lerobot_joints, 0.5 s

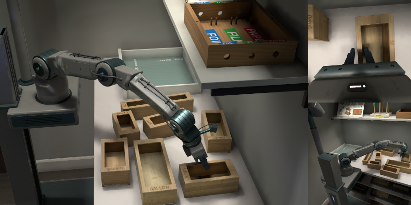R joints 43 72 -10 36 34 58 -62, 652 -513 69, 43 2 -90, 4 -100 0, 30. Torso joints 572. Base. Camera 311 -1648 1081, 11 84 -54, 99 -13 0
{"j1.pos": 43.0, "j2.pos": 72.2, "j3.pos": -10.5, "j4.pos": 36.3, "j5.pos": 33.7, "j6.pos": 58.1, "j7.pos": -61.6, "grip.pos": 27, "t1.pos": 571.6, "forward.pos": 0.0, "left.pos": 0.0, "turn_left.pos": 0.0}

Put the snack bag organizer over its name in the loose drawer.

{"j1.pos": 42.9, "j2.pos": 70.6, "j3.pos": -10.5, "j4.pos": 37.5, "j5.pos": 33.6, "j6.pos": 58.5, "j7.pos": -61.5, "grip.pos": 0, "t1.pos": 571.7, "forward.pos": -0.1, "left.pos": 0.0, "turn_left.pos": 0.0}
